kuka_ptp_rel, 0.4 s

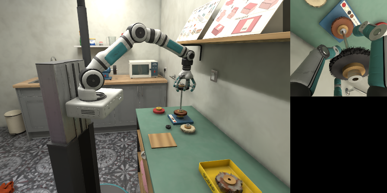R joints -37 42 71 7 64 -69, 576 423 1106, -3 11 -99, -23 97 11, 113, tips 0 -5 146, 51 -16 147, 57 74 144, -58 75 143, -51 -16 146. Torso joints 784. Base. Camera 493 -767 1413, -17 94 -30, 98 18 0

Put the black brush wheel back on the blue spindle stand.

PTP_REL {A1 -0.11, A2 0.63, A3 -0.07, A4 -0.09, A5 -0.43, A6 0.07}
GRIP(98.4)
